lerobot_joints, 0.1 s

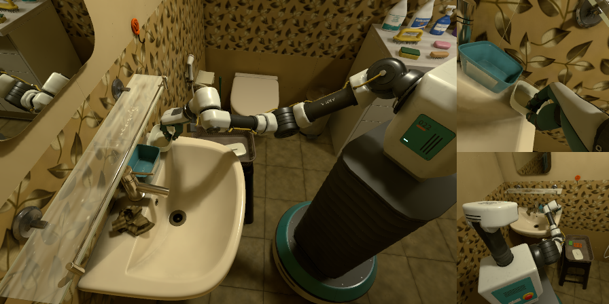R joints 40 30 80 0 -78 33, 598 -522 920, 12 -11 -99, 73 -66 17, 0, tips 15 40 124, 25 52 126, 7 54 125, -9 40 58, -21 40 53. Torso joints 289. Base. Camera 751 85 1566, -35 -53 -77, -85 52 3
{"j1.pos": 40.0, "j2.pos": 29.6, "j3.pos": 80.5, "j4.pos": 0.2, "j5.pos": -77.8, "j6.pos": 33.0, "grip.pos": 0, "thumb_x.pos": 15.2, "thumb_y.pos": 40.0, "thumb_z.pos": 124.0, "index_x.pos": 24.7, "index_y.pos": 51.8, "index_z.pos": 125.6, "middle_x.pos": 7.2, "middle_y.pos": 53.7, "middle_z.pos": 124.9, "ring_x.pos": -9.5, "ring_y.pos": 40.4, "ring_z.pos": 58.4, "little_x.pos": -21.3, "little_y.pos": 40.3, "little_z.pos": 52.8, "t1.pos": 288.5, "forward.pos": 0.0, "left.pos": 0.0, "turn_left.pos": 0.0}

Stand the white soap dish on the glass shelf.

{"j1.pos": 32.2, "j2.pos": 32.7, "j3.pos": 94.5, "j4.pos": 0.7, "j5.pos": -81.5, "j6.pos": 37.7, "grip.pos": 0, "thumb_x.pos": 17.1, "thumb_y.pos": 58.9, "thumb_z.pos": 116.5, "index_x.pos": 21.2, "index_y.pos": 42.6, "index_z.pos": 121.8, "middle_x.pos": 5.4, "middle_y.pos": 45.8, "middle_z.pos": 121.0, "ring_x.pos": -9.5, "ring_y.pos": 40.9, "ring_z.pos": 57.3, "little_x.pos": -21.2, "little_y.pos": 41.0, "little_z.pos": 51.9, "t1.pos": 288.6, "forward.pos": 0.1, "left.pos": 0.0, "turn_left.pos": 0.0}
